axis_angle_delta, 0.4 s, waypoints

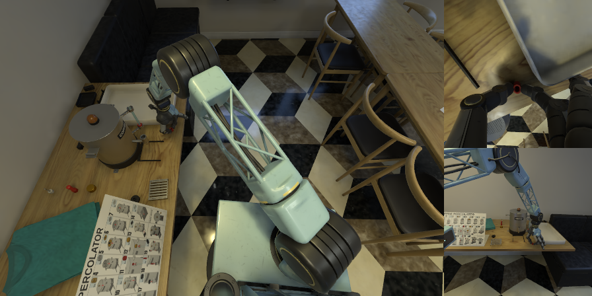R 641 553 23, 4 3 -100, 91 -41 2, 12, tips 0 -20 174, 30 106 171, 0 15 176, -30 105 172. Base. Camera 7 209 926, 50 4 -86, 8 -100 0

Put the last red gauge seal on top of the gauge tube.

position: 0.0 0.1 3.0; rotation: -0.01 -0.23 0.97 2.0; gripper: 0.0; thumb: 0.0 1.2 -0.4; index: 0.0 -0.4 0.3; middle: 0.0 -1.7 -0.7; ring: 0.0 -0.7 0.3
base: 0.0 0.0 0.0
